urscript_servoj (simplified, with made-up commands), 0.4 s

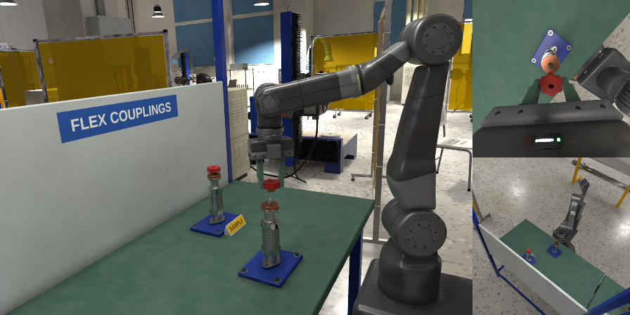R joints -26 6 94 0 79 -104, 398 89 266, 0 0 -100, -77 -64 0, 44. Torso joints 392. Base. Camera 11 912 580, 50 -83 -26, -86 -50 -5
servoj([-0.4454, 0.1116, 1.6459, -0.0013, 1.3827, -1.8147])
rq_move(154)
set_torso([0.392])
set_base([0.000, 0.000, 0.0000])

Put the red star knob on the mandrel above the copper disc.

servoj([-0.3975, 0.1455, 1.6677, -0.0013, 1.3268, -1.8623])
rq_move(177)
